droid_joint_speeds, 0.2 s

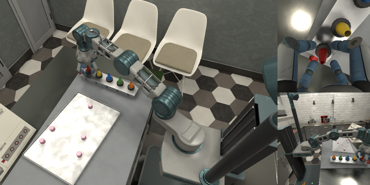R joints 27 -6 60 30 -3 88 -89, 715 -259 86, 3 -1 -100, 32 95 0, 54, tips 0 -37 157, 36 0 157, 0 36 157, -36 0 157. Torso joints 582. Base. Camera 228 496 993, 13 -59 -79, -96 -28 5

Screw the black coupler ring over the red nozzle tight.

[-0.08, 0.14, 0.15, -0.16, -0.26, 0.06, -1.92, 0.67, 0.000, 0.000, 0.000, 0.000, 0.000, 0.000, 0.000, 0.000, 0.000, 0.000, 0.000, 0.000, 0.010, 0.000, 0.000, 0.00]
